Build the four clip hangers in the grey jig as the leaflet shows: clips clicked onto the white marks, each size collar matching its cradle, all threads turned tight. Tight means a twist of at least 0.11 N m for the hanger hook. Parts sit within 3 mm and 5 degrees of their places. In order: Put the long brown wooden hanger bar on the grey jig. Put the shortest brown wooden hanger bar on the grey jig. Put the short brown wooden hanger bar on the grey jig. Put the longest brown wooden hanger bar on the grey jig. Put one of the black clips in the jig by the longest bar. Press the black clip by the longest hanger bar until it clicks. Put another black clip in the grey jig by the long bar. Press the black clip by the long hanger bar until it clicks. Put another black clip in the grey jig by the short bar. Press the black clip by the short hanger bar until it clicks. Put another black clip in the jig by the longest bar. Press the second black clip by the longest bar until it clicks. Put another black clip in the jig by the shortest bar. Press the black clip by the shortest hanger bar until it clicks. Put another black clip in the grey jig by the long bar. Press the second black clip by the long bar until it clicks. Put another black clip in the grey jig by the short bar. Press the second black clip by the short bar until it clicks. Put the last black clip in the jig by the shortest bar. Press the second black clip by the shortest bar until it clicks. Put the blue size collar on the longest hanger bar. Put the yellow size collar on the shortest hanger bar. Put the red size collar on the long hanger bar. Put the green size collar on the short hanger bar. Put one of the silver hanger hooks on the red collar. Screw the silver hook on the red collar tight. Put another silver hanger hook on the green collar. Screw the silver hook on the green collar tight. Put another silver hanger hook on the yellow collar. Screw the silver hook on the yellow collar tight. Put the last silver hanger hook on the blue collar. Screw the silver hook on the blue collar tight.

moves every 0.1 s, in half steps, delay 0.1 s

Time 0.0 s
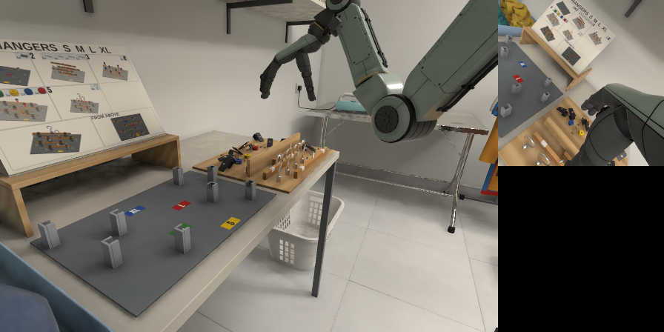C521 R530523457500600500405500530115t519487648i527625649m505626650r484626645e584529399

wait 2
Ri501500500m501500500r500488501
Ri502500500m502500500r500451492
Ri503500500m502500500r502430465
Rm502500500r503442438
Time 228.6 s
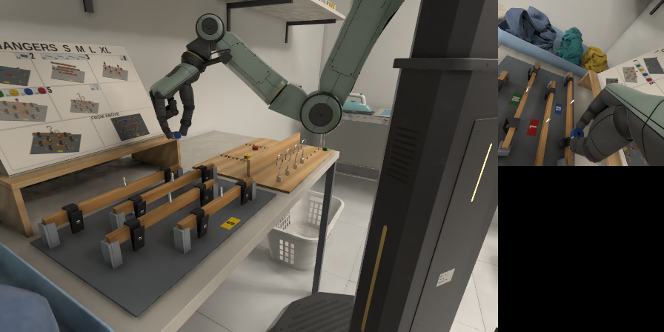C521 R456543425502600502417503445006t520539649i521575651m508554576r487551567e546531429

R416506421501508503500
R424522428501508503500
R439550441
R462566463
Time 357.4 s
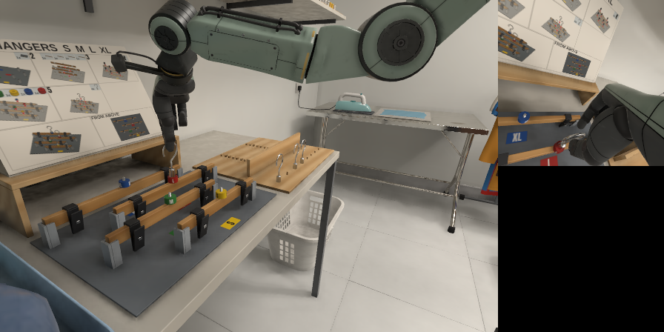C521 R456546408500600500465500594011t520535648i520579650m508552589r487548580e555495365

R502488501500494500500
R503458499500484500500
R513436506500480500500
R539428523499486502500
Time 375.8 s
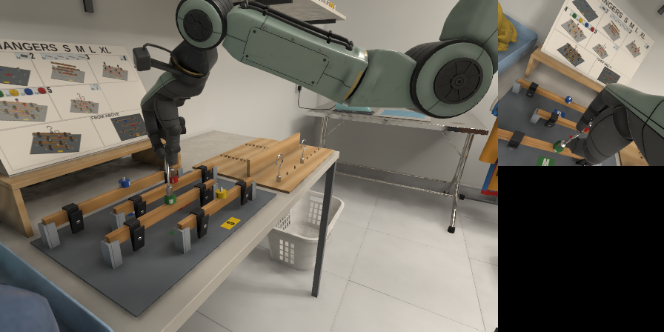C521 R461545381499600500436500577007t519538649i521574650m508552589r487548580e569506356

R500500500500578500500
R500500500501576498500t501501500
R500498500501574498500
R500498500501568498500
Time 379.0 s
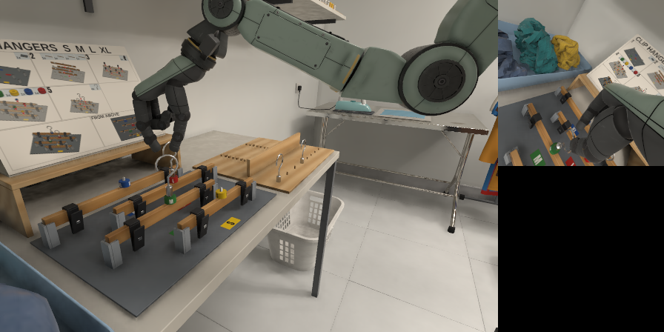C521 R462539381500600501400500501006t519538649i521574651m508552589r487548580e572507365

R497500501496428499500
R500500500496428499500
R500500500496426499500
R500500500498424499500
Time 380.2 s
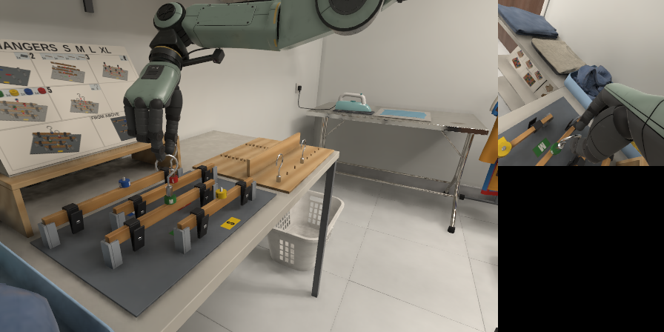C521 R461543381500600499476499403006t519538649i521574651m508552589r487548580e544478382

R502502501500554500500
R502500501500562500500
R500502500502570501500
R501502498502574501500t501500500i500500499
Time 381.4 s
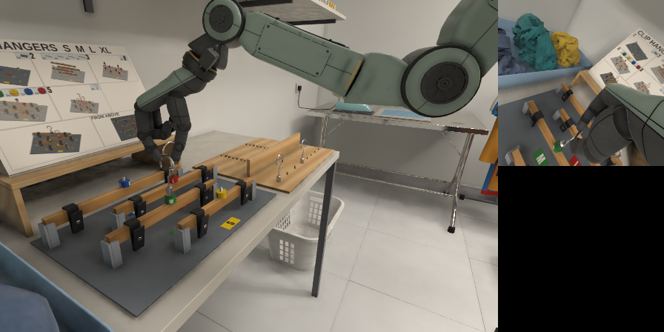C521 R462544381500600499401500516007t519538649i521575650m508552589r487548580e573508364

R501502498503566499500t501500499
R499502497503568499500
R498502499501570498500i499499501
R500500500501570498500t501502500i500499500
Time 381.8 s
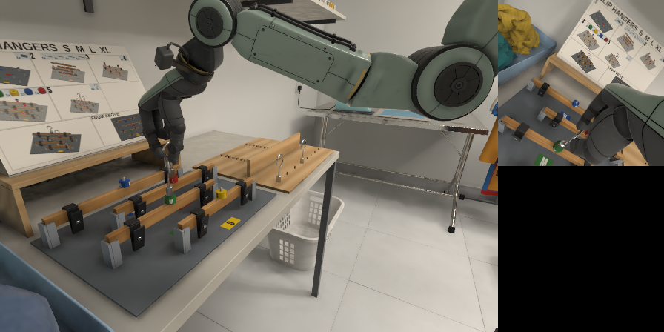C521 R462544381500600499422500562007t519538648i521575650m508552589r487548580e571508358

R500500500503572499500t501507499i501494498m500500498r500500498
R498500499503576497500t501510498i501491497m500500496r500500496
R499500497501578496500t501507498i501494498
R501500498501576498500t500504499m500500496r500500496
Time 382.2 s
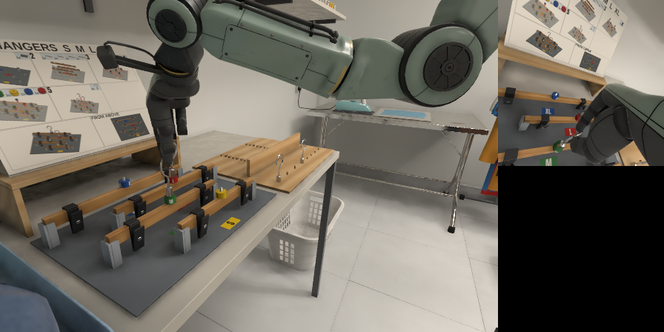C521 R462545381499600499466501594000t520542648i522570649m508552587r487548578e561501354

R500498500501572498500t500500501i500501500m500500496r500500497
R500498500501564496500t500499501m500500496r500500497
R500498500501556496500i499502501m500500496r500501498
R500498500501548498500t501500500m500500499
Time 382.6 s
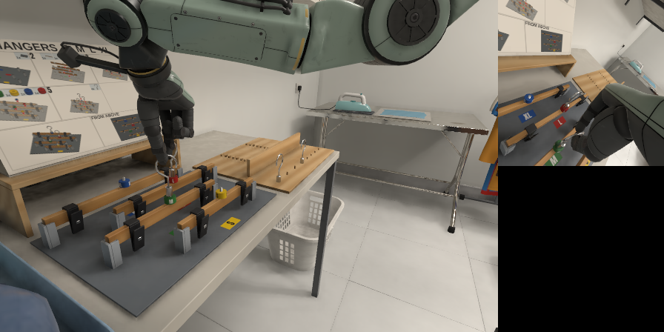C521 R461545381499600499520501598000t519543648i522569648m508553582r487548573e546488352

R500498500500542500500t501499500i500502501m500500501r500501501
R502500501500532500500m500500503r500500502
R502498501499518497500m500500504r500500503
Rr500500503
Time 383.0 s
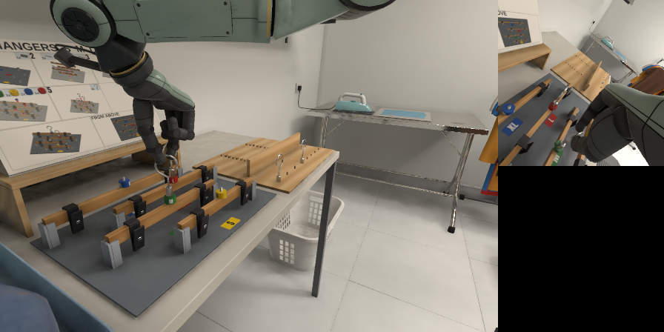C521 R462545381500600500550500587002t519541648i522571650m508553582r487549573e535474352

Ri499501500m500500503
Rt501500500r500499502
R500500500500494500500m500500502
R500498500499482502500
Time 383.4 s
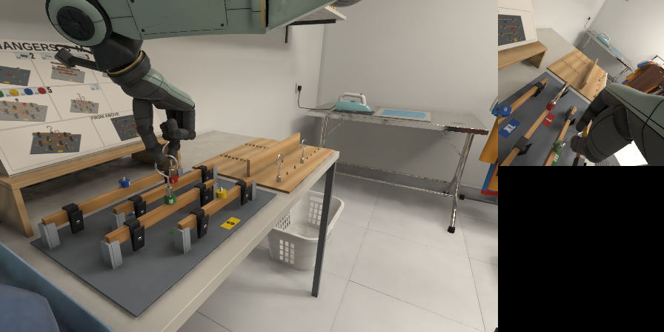C521 R462545381501600500552500585003t519541648i521573650m508552586r487549576e533471353

R500496500499472502500r500500501
R504496501502466501500t500498500i500501500m500500501
R503492499502458501500t500497500m500500502r500500502
R501492498500452500500t500498501r500500502
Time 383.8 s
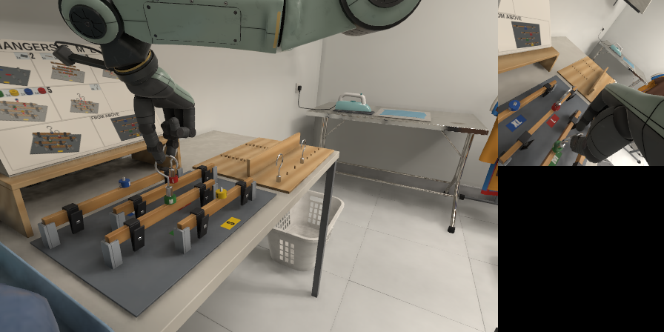C521 R462544381500600500535500594003t520540648i521573650m508552587r487548578e541482352

R500492500500446500500
R501490503502436501500
R502488501499430502500
R500490500499428502500
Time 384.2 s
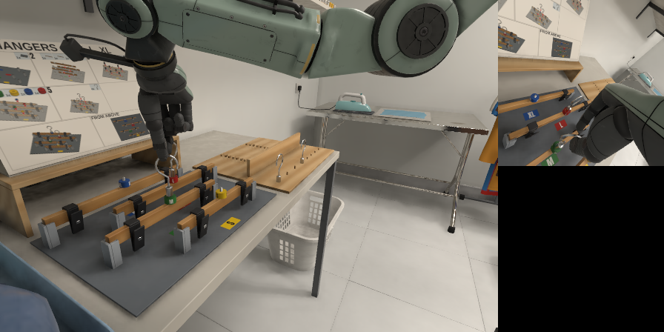C521 R462542381500600500500500600006t520538649i521574650m508552589r487548580e553495352

R500492500499426502500
R499494502499426502500
R499496502499428502500
R500500500499430502500
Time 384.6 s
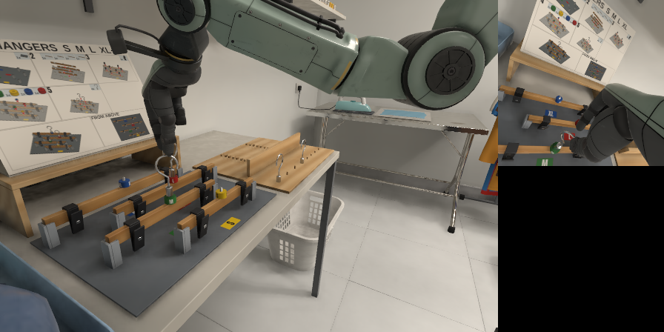C521 R462540381500600500447500585006t520538649i521574650m508552589r487548580e566504355

R500502500499430502500
R500502500500432500500
R499500502498434499500
R499500502497434501500
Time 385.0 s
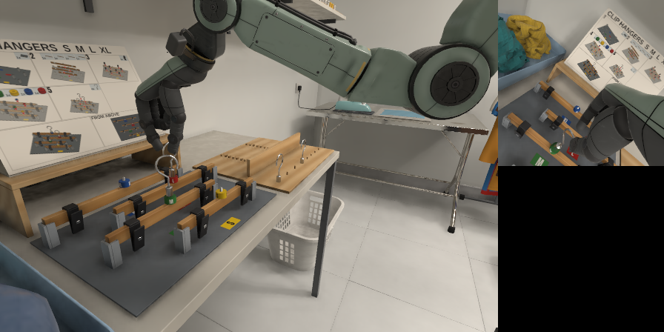C521 R462540381500600501408500539006t520538649i521574650m508552589r487548580e572508360

R498500499497432501500
R500500500498432499500
R500500500498432499500
R498500499496430499500
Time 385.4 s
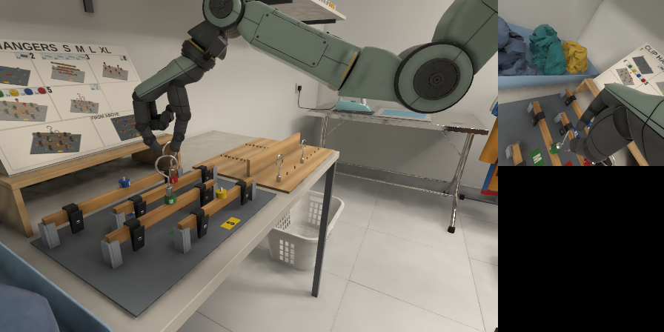C521 R462539381500600501401500489006t520538649i521574650m508552589r487548580e571506367

R497500501496426499500
R499500502498424499500
R500500500498424499500
R500498500498428499500
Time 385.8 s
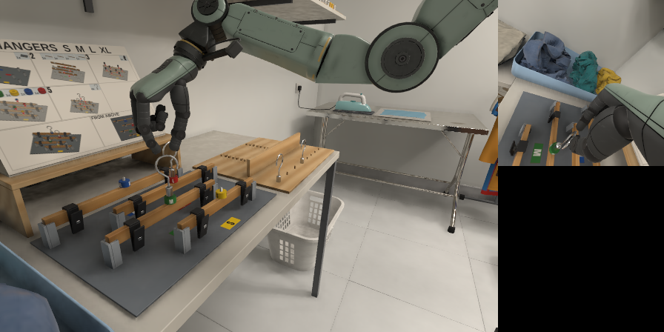C521 R461540381499600501418500443006t520538649i521574650m508552589r487548580e562499375

R500498500498434499500
R500504500499442497500
R500512500499450497500
R500516500499462497500
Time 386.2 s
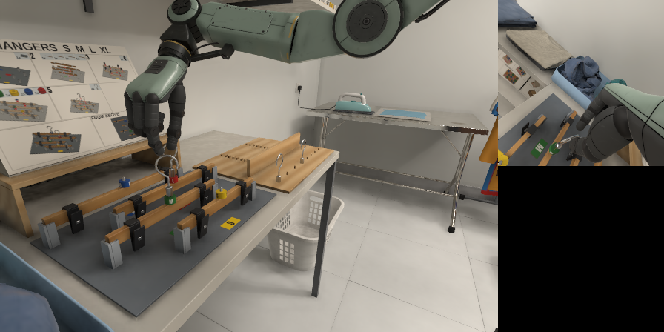C521 R461540381499600500462500407006t520538649i521574650m508552589r487548580e549485381

R500516500500492500500
R501514498500524500500
R503510499500544500500
R502502501500552500500
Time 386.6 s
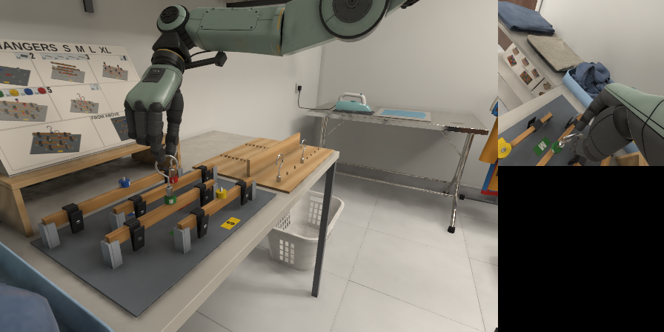C521 R461544381500600500469500405006t520538649i521574650m508552589r487548580e546482381

R502502501500560500500
R500502500500570500500
R500502500500576500500
R500502500499574502500i500501500
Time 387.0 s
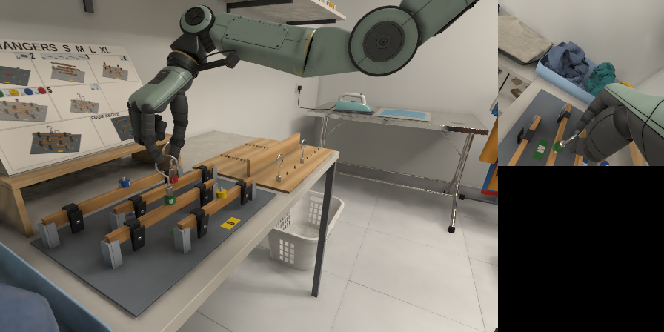C521 R461544381500600500435500424006t519538649i521574650m508552589r487548580e559496376

R501502498501570503500t500500499
R501502498502568501500
R500502500500566500500i499500501
R500502500500566500500
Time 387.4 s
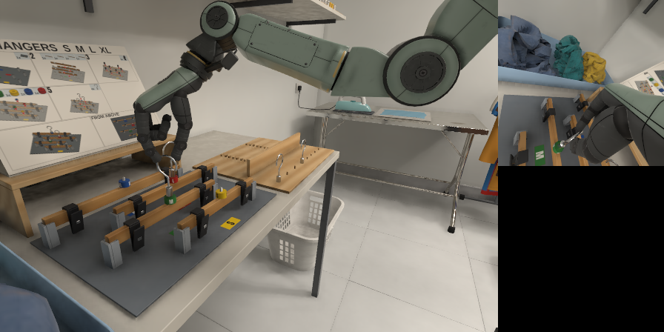C521 R462544381500600500403500475007t519538648i521575650m508553589r487548580e570505369

R500502500502566501500
R500500500502566501500
R500502500503566499500
R500502500503566499500i500499499
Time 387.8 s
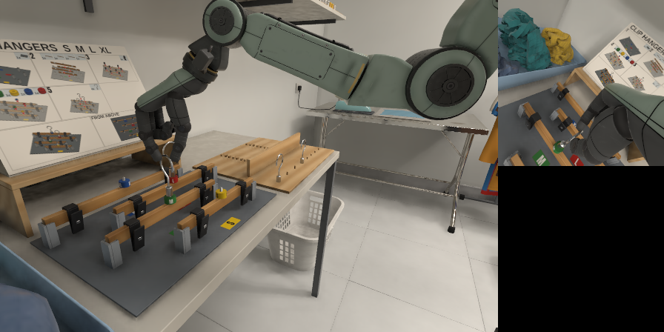C521 R462545381499600499403500525007t519538648i521575651m508553589r487548580e574509362

R500500500503566499500
R500500500501566498500
R500502500501568498500t501500501
R500500500503572499500
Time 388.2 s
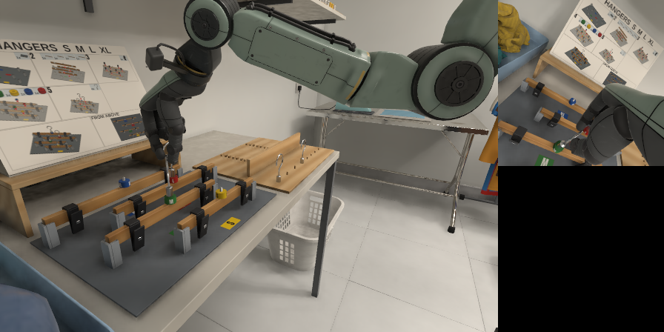C521 R462545381499600499428500569007t519538648i521574650m508553589r487548580e571507357

R501500498501576498500
R499500497501576498500
R498500499501576498500t501501500
R500500500501574498500
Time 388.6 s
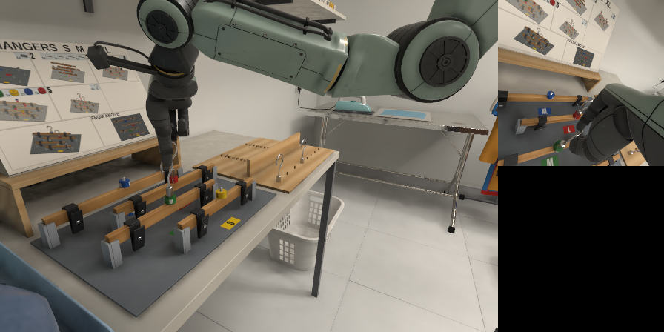C521 R462545381499600499476501597007t519537649i521574650m508553589r487548580e559500353

R500500500501566496500
R500500500499558496500t500501499
R501500498499550497500i499501500
R500500500500544500500
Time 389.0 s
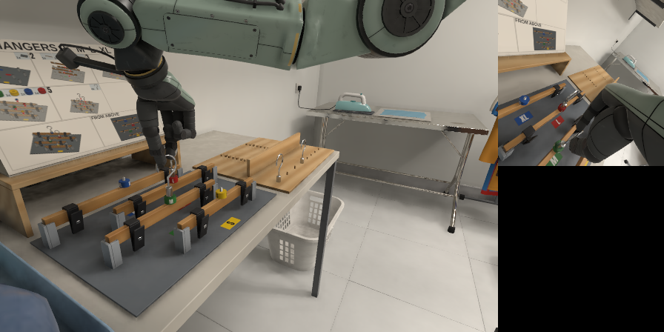C521 R462545381499600500527500596007t520538649i521574650m508553589r487548580e544485352

R500498500500536500500
R500498500499522497500t501501500
hold
hold
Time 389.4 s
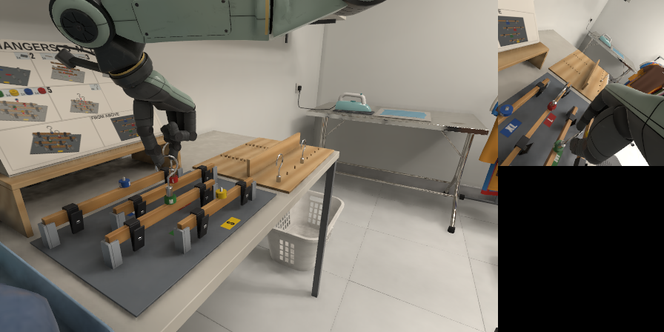C521 R462545381500600500551500586007t519538648i521575650m508553589r487548580e534472352

R502498501
Ri500499500
hold
R500500500500496500500
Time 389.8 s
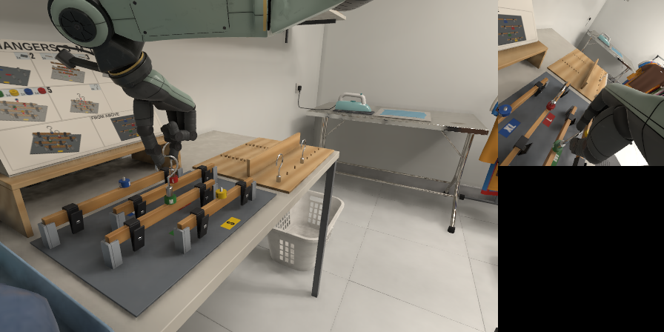C521 R462545381500600500552500586007t519538649i521575650m508553589r487548580e534472353

R498498499500484500500
R500494500500470500500
R502492501502462501500
R502492501502456501500t499500500
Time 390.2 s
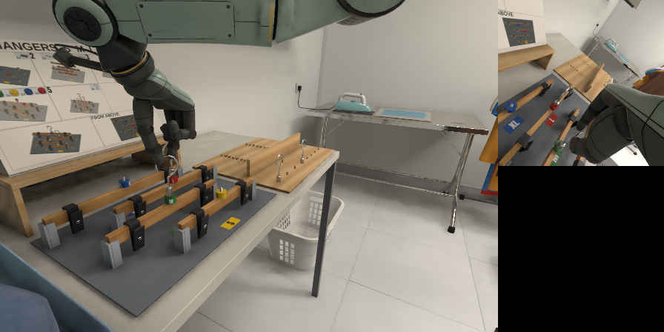C521 R461544381500600500541500591006t520538648i521574650m508553589r487548580e538478352

R500492500499450502500
R500492500499444502500t500499500
R500490500502436501500
R500488500502430501500
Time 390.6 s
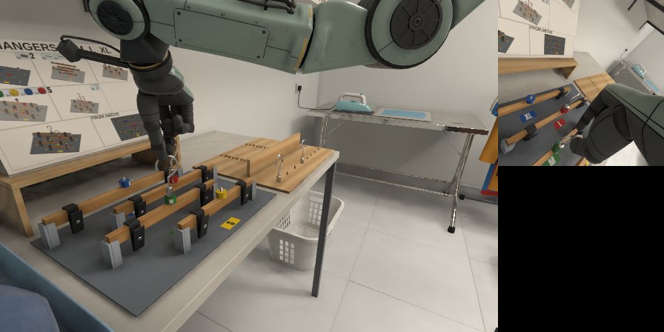C521 R461542381500600500504500600006t519538648i521574650m508553589r487548580e551492352

R500490500500426500500
R501492503500426500500
R501494503499428502500
R500498500499428502500
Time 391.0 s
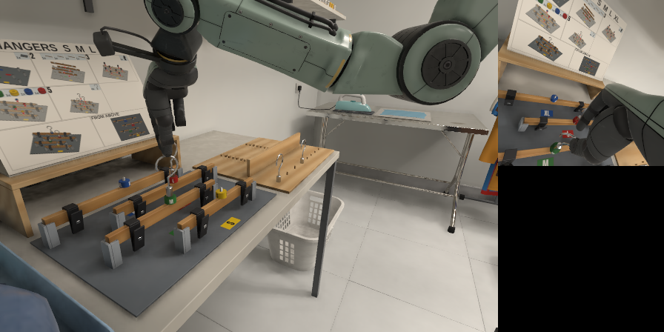C521 R462540381501600500451500587007t520538648i521574650m508553589r487548580e564503354

R500500500499430502500
R499500502497432501500
R499502502497432501500
R497502501497432501500
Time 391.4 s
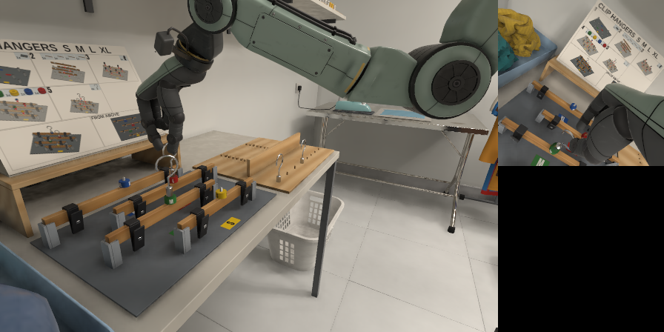C521 R462539381500600501413500549007t520538648i521574650m508553589r487548580e572508359

R498500499498432499500
R500500500498432499500
R500500500498434499500
R500500500497432501500
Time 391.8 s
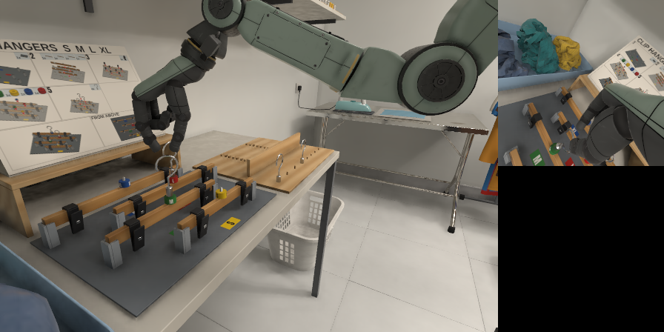C521 R461540381500600501400500499007t520538648i521574650m508553589r487548580e572507365

R500500500498430499500
R499500502498430499500
R497500501498426499500
R498500499499424497500
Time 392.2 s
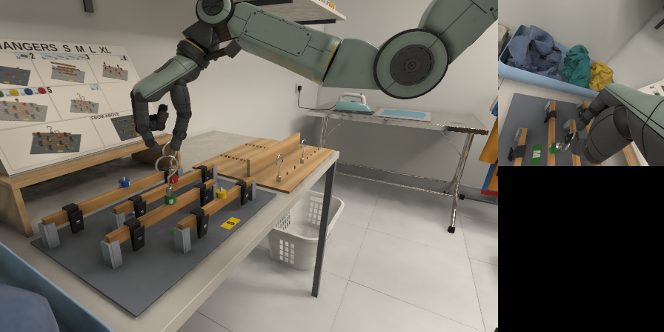C521 R461540381499600501414500449007t520538648i521574650m508553589r487548580e565501373

R500498500499428497500
R500498500497434497500
R500504500499442497500
R500512500498452499500
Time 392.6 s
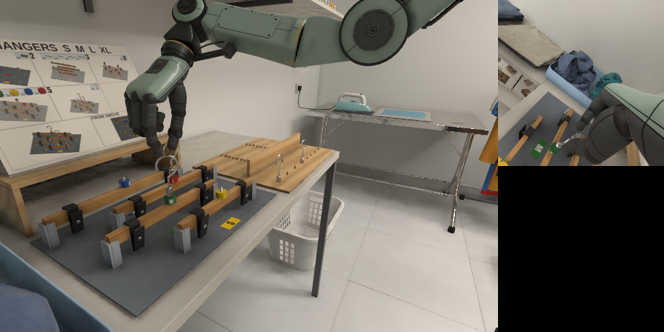C521 R461540381499600501454500411007t520538648i521574650m508553589r487548580e551488380

R501518498498466499500
R500516500500496500500
R502514501500526500500
R504510501500544500500
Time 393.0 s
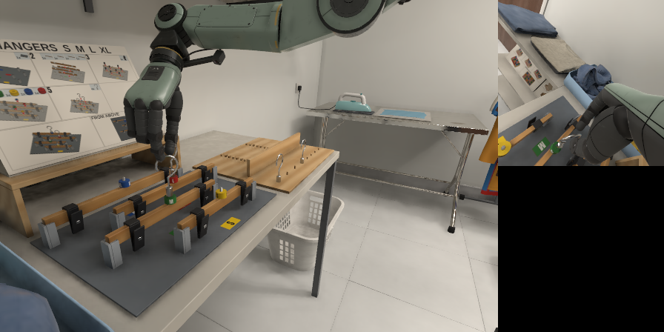C521 R461543381499600500475500403007t520538648i521574650m508553589r487548580e544479382

R502502501500554500500
R500502500500562500500
R500502500500570500500
R501502498500574500500t500501500
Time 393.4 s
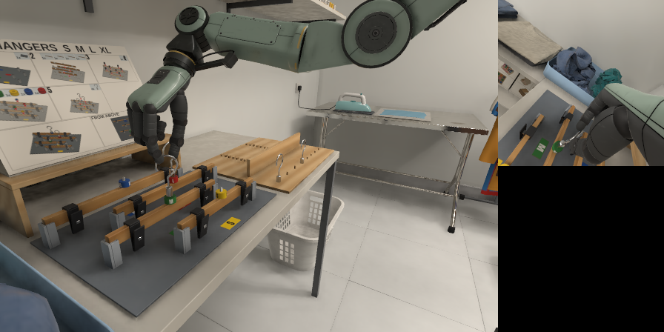C521 R461544381500600500439500421007t519537648i521574650m508553589r487548580e556493378

R501502498500574500500
R500502500501570503500
R500502500501568503500
R500502500500568500500
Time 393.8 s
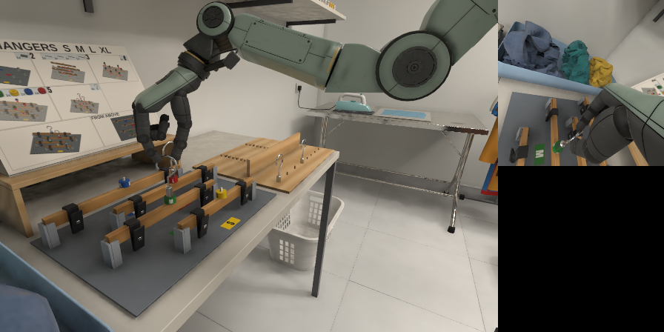C521 R461544381500600500406500465007t519538649i521574650m508553589r487548580e568504370

R500502500500566500500
R500502500502566501500
R500502500503566499500
R501502498503566499500
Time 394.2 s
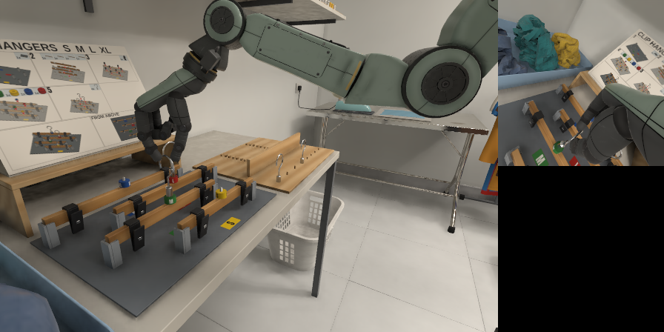C521 R461544381499600499401499515007t519538649i521574650m508553589r487548580e574508364

R500502500502566501500
R500502500502564501500t501501500i500501500
R500502500501566498500
R500502500501570498500
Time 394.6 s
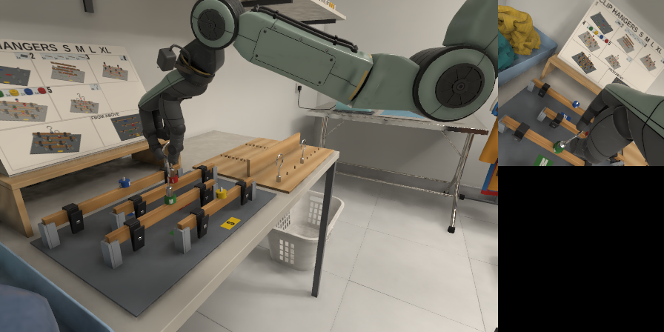C521 R461545381498600499420499561007t519538649i521574650m508553589r487548580e572508358

R498502499501572498500
R500502500501576496500
R500500500501578496500i500499500
R501500498501576498500
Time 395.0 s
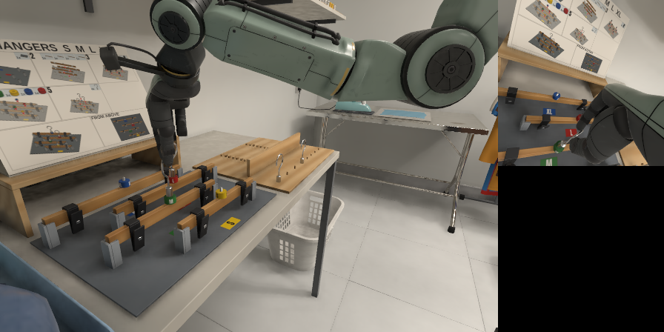C521 R462545381499600499464500593007t520538649i521575650m508553589r487548580e562502354

R500500500501572498500
R500500500501564496500
R500498500501558498500
R500498500501550498500
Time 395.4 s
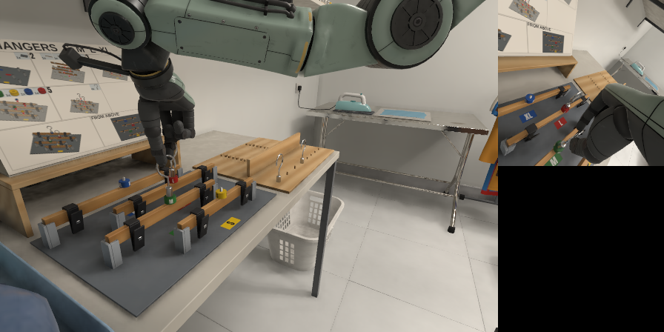C521 R462545381499600500518500598007t520538649i521574650m508553589r487548580e547489352

R500498500499542497500
R500498500498534499500
R500498500500520500500i499499500
hold
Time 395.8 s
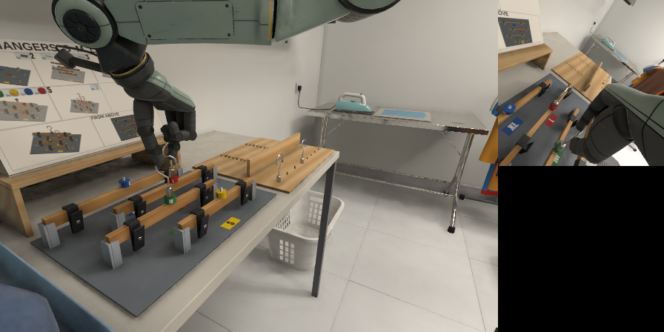C521 R461545381499600500549500587007t520538649i521574650m508553589r487548580e536474352

Rt500501500
hold
R500500500498496499500
R500498500498482499500
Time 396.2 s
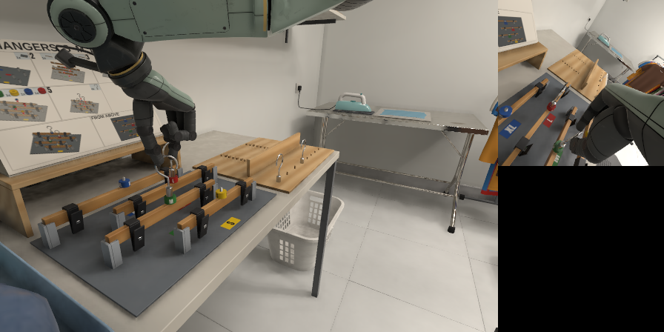C521 R462545381499600501552500586006t519538649i521574650m508553589r487548580e534472352

R502496501498470499500
R504494499500462500500
R503492499500456500500t500499500i500501500
R502492501500450500500
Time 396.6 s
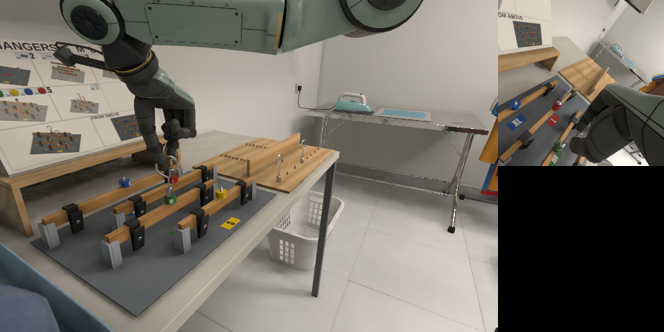C521 R462544381500600499534501594006t519539649i521574650m508553589r487548580e541482352

R500490500502444501500
R500490500502436501500
R500490500500430500500
R501490503499426502500
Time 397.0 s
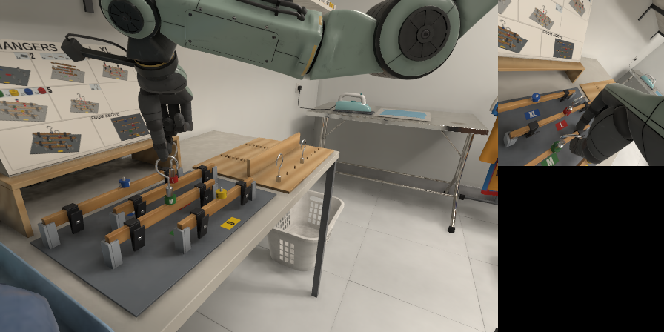C521 R462542381501600500491500600007t519538649i521575650m508553589r487548580e554495352

R501490503499426502500
R500494500499426502500
R498498499499426502500
R499502502497428501500
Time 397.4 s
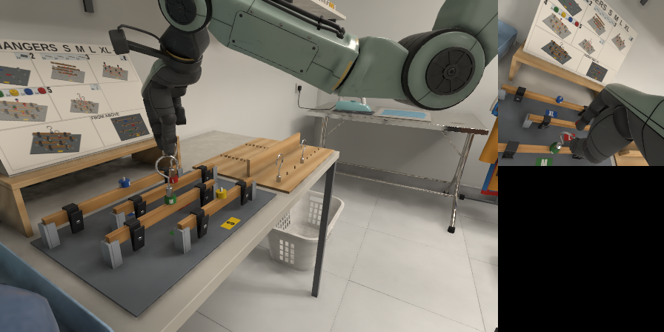C521 R462540381501600500439500579007t519538649i521575650m508553589r487548580e566505356

R499502502497430501500
R500500500497432501500
R500500500497434501500
R499500502497434501500
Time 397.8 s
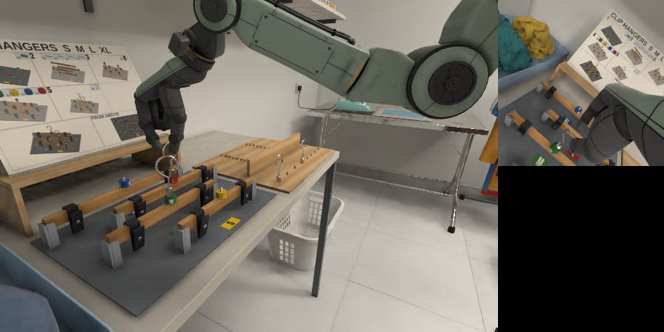C521 R462540381501600500407501536007t519538649i521575650m508553589r487548580e572508361

R499500502497432501500
R500500500498432499500
R500502500498432499500
R498502499498428499500
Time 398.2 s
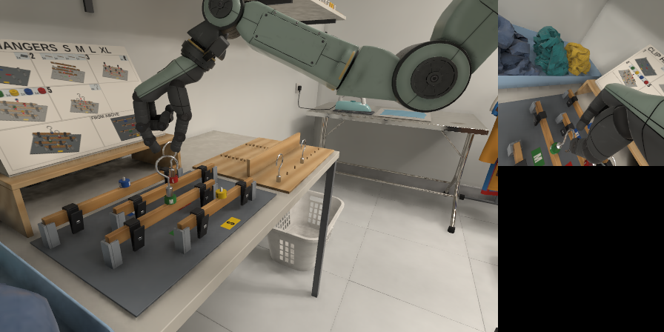C521 R462540381500600501401500485007t519538649i521575650m508553589r487548580e570506367

R497500501496426499500
R499498502496424499500
R500498500496426499500
R500498500498430499500
